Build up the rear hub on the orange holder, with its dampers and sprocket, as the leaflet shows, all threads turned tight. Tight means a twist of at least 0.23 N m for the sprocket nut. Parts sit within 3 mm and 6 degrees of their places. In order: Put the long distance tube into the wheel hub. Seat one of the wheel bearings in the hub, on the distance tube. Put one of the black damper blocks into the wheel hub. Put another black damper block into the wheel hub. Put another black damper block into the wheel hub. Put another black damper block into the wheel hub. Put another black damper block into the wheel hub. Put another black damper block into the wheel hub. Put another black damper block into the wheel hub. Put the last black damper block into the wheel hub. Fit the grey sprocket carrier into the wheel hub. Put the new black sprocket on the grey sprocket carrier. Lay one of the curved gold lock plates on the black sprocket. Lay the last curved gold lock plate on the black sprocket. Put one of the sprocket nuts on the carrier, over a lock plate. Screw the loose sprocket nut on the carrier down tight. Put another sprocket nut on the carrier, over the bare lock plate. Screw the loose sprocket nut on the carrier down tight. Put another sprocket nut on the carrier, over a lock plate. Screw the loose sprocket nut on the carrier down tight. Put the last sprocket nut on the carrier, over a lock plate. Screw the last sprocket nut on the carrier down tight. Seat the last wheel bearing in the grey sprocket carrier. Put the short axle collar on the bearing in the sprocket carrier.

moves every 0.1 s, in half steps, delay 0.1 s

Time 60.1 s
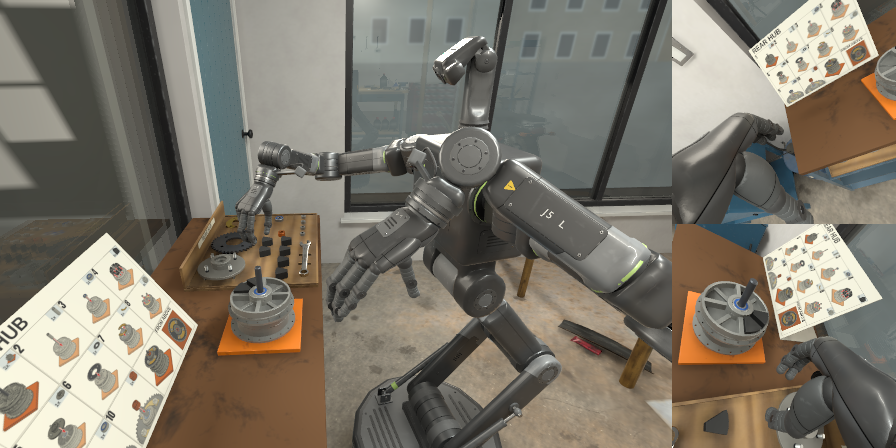C526 R446618478500600500451500413044t515517624i524576625m506576625r490540566l479540559e497594564 L514581356500600501597500524096t515512623i521394624m504394625r487393622l472396602e598570329

R479544623500482500500e552496563
R479548623500482500500e548494554
R480552611500484500500
R484556593500486500500
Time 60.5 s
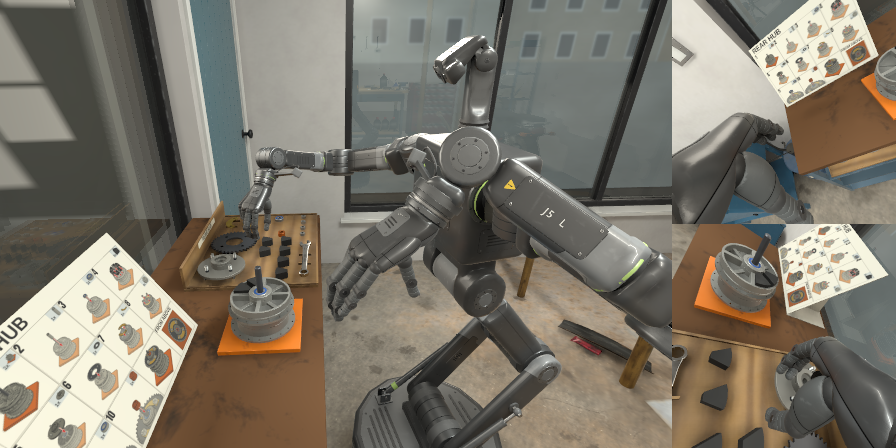C526 R442627502500600500462500407044t515517624i524576625m506576625r490540566l479540559e507594576 L514580356500600500597500524096t515512623i521394624m504394625r487393622l472396602e599570329

R490550556500492500500
R496540524
R500524504
hold
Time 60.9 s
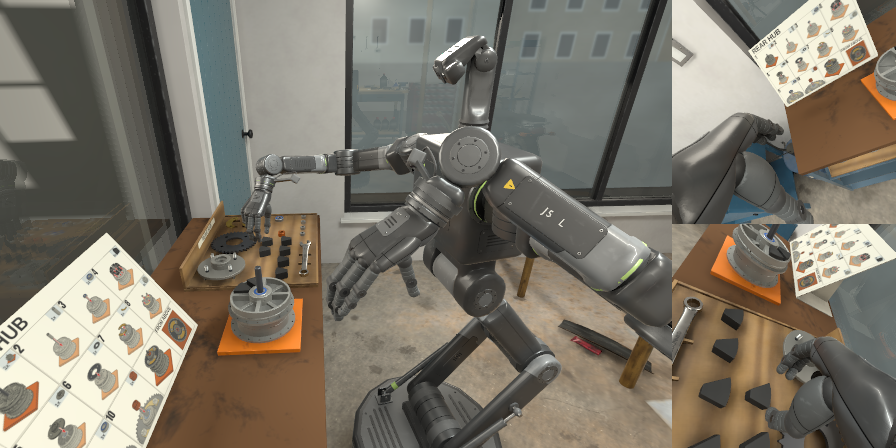C526 R440637512500600499467499406044t515517624i524576625m506576625r490540566l479540559e509596578 L514580357500600500597500524096t515512623i521394624m504394625r487393622l472396602e599570329

hold
hold
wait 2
R499498498
hold
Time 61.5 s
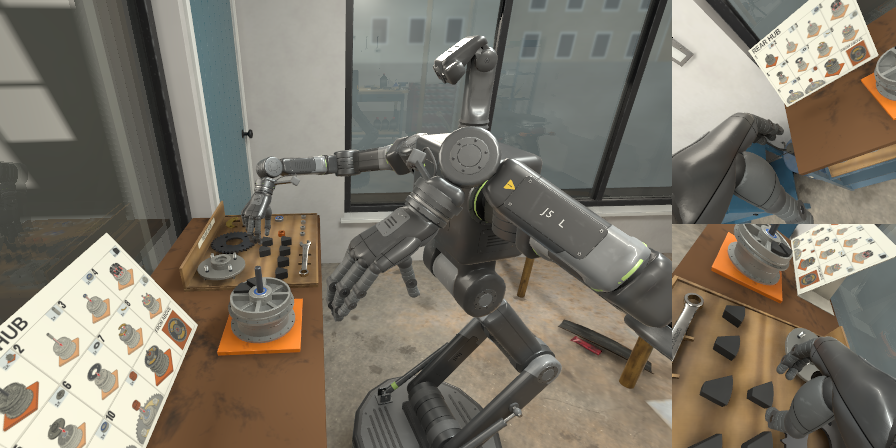C526 R440637512500600500467500406044t515517624i524576625m506576625r490540566l479540559e509596578 L514580356500600500597500524096t515512623i521394624m504394625r487393622l472396602e599570329

R499500498
hold
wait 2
R501506497500498500500
R501516497
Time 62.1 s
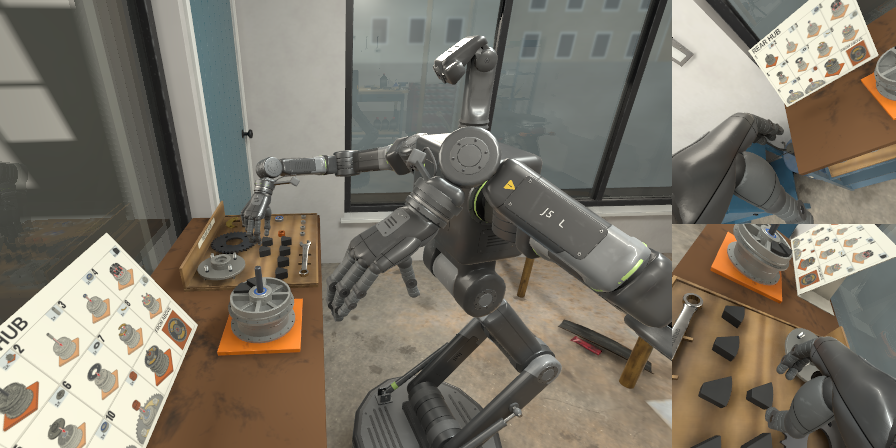C526 R440638512500600500467500406044t515517624i524576625m506576625r490540566l479540559e509596577 L514580356500600500597500524096t515512623i521394624m504394625r487393622l472396602e599570329

R501534497
R499544498
R501540497
R500526500
